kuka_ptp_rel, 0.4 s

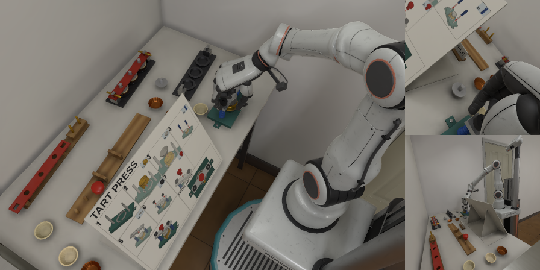R joints 40 -3 132 32 60 -122, 435 -141 113, 0 0 -100, 82 57 -1, 25, tips 21 34 177, 22 99 178, 9 62 105, -14 57 94, -31 55 84. Torso joints 510. Base. Camera 152 467 973, 29 -45 -84, -83 -56 2

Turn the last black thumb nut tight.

PTP_REL {A1 -0.75, A2 7.71, A3 -8.94, A4 -0.70, A5 0.46, A6 1.50}
GRIP(24.0)
SET_index({index_x -0.7, index_y -2.5, index_z 0.1})
